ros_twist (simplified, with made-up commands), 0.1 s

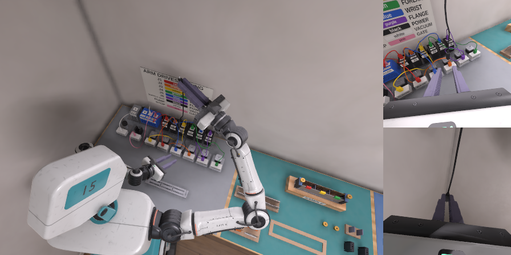R 469 -232 714, 61 76 21, -78 63 0, 11. L 402 -174 175, 64 -51 -57, -62 -78 0, 32. Base. Camera -33 -299 1274, 51 3 -86, 11 -99 3

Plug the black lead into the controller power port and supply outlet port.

right_twist: {linear: {x: 0.000, y: 0.000, z: 0.000}, angular: {x: 0.00, y: 0.00, z: 0.00}}
right_gripper: {position: 0.000}
left_twist: {linear: {x: 0.031, y: -0.042, z: -0.005}, angular: {x: 0.00, y: 0.00, z: 0.26}}
left_gripper: {position: 0.032}
cmd_vel: {linear: {x: 0.000, y: 0.000}, angular: {z: 0.00}}
